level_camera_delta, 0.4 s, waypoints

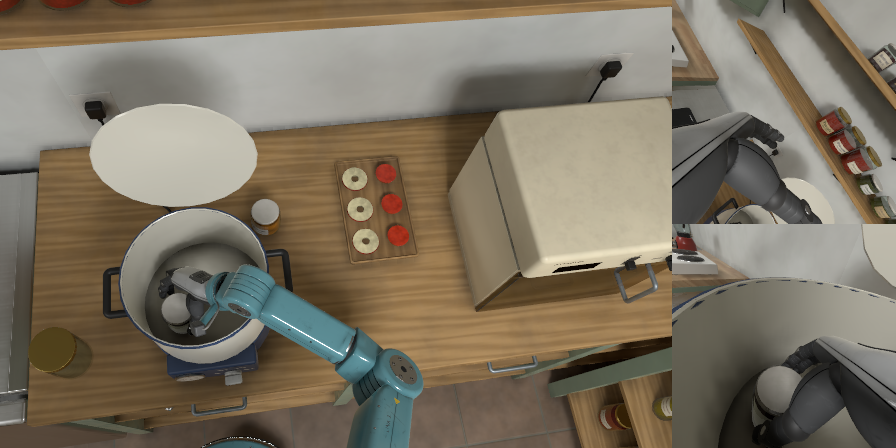R -214 1084 262, -35 87 -34, -61 6 79, 75, tips 15 1 124, 21 91 125, 4 92 126. L -385 534 184, 59 20 79, 78 -42 -47, 96, tips 15 12 123, 21 -106 124, 4 -106 125. Camera 1240, 7 92 38, 100 -8 0

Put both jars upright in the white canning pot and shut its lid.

R500461500500500501509t500494500i500507500m500507500
